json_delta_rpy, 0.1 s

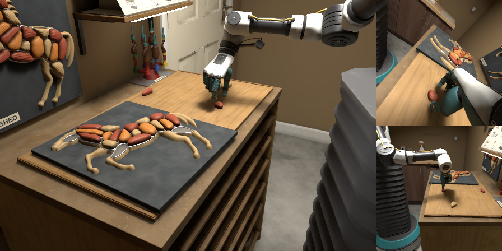R 398 -460 55, 1 0 -100, 49 87 1, 25, tips 15 19 125, 15 75 125, 6 43 74, -10 40 66, -21 39 60. Base. Camera 350 522 471, 14 -87 -47, -99 -15 -1

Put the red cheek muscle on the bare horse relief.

{}
